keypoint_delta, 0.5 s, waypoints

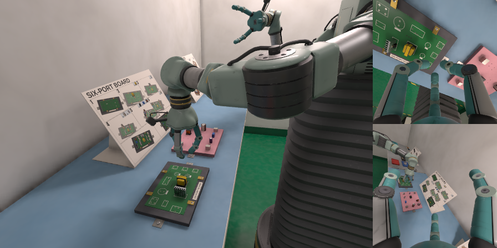R 250 -20 975, -78 7 -62, -62 6 78, 142, tips 0 -82 147, 71 41 147, -71 41 147. L -26 337 529, 0 100 0, -66 0 75, 25, tips 0 21 146, 18 -10 146, -17 -10 147. Base. Camera 420, -2 42 91, 100 6 0

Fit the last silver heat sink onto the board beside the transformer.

R501500501500500499500500499t500500500 L521501713497500503503500497t500500499i500500500m500500500 B500500500
